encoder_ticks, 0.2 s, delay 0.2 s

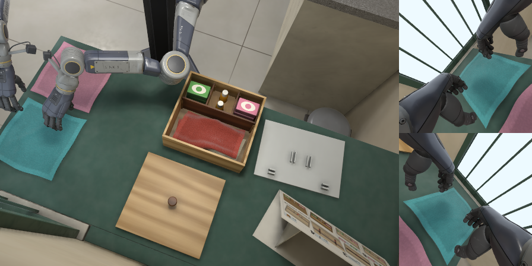R joints 52 82 -79 84 72 -63 14, 601 -237 113, 2 0 -100, 95 32 2, 58, tips 15 10 125, 21 83 126, 4 83 125, -12 84 122, -27 86 109. L joints 2 80 -73 67 49 -72 41, 606 -80 111, 2 0 -100, -93 36 -2, 58, tips 15 -10 125, 21 -83 125, 4 -84 125, -13 -84 122, -27 -86 109. Torso joints 500. Base. Camera 894 449 1130, -36 -6 -93, -33 94 7
2638,2984,1144,3008,2866,1337,2206,58,15,10,125,21,83,126,4,83,125,-12,84,122,-27,86,109,2076,2959,1218,2807,2603,1226,2518,58,15,-10,125,21,-83,125,4,-84,125,-13,-84,122,-27,-86,109,500,0,0,2048

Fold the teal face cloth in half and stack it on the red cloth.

2648,2920,1086,2991,2818,1408,2193,58,15,10,125,21,84,126,4,83,125,-12,84,122,-27,86,109,2064,2895,1187,2777,2558,1294,2527,59,15,-10,125,21,-84,125,4,-84,125,-13,-84,122,-27,-86,109,500,0,0,2048
